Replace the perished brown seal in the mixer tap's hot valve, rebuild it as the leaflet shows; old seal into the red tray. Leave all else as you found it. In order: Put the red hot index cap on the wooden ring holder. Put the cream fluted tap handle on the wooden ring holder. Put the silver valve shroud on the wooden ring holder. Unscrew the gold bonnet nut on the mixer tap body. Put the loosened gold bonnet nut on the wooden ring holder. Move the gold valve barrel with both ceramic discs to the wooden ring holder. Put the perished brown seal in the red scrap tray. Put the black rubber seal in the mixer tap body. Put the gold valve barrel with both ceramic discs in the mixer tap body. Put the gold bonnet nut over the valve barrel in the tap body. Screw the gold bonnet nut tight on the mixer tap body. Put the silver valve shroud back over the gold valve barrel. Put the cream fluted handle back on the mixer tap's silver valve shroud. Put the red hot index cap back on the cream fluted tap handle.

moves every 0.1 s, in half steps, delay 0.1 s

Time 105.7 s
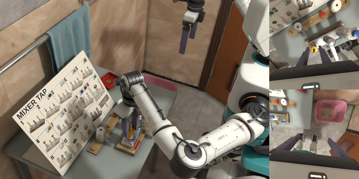C543 R566670509500600500544500590128e621623557 L505713416500600500553500585042e544657353

L499500501500404500500
L500500500500398500500
L500500500499398501500e503496497
L500500500499398501500
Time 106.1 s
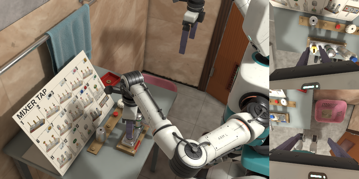C543 R566670509500600500544500590128e621623557 L505713416500600500481500598042e544657353

L500500500500396500500
L500500500500396500500e503494497
L500500500500398500500
L500500500500398500500
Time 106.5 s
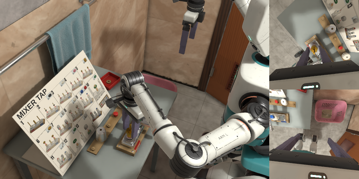C543 R566670509500600500544500590128e621623557 L505713416500600500423500564042e544656353

L500500500500398500500
L500500500500398500500e503496497
L500500500500396500500
L500500500500396500500
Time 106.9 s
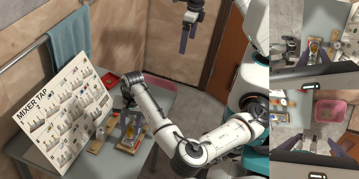C543 R566670509500600500544500590128e621623557 L505713416500600500400500492042e544656353

L500500500500398500500e501496499
L500500500500398500500
L500500500500398500500
L500500500500398500500e503496497
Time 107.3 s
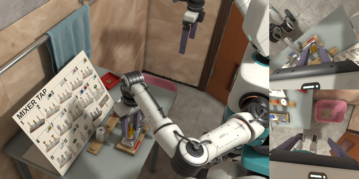C543 R566670509500600500544500590128e621623557 L505713416500600499443499418042e544655353

L500500500500396500500
L501500501500396500500
L500500500500398500500
L500500500501398501500e504494496
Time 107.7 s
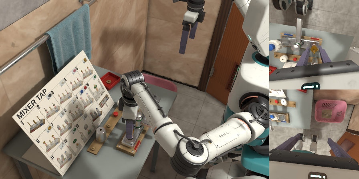C543 R566670509500600500544500590128e621623557 L505713416500600499517499401042e544655353

L500500500501398501500
L500500500500398500500
L500500500500398500500
L500500500500410500500e501492501
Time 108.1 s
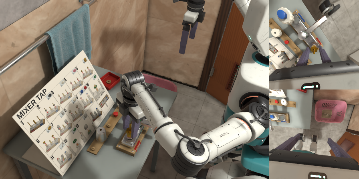C543 R566670509500600500544500590128e621623557 L505713417500600500575500434042e544654353

L500500500500428500500
L500498500501458501500
L500500500
L500500500500498500500
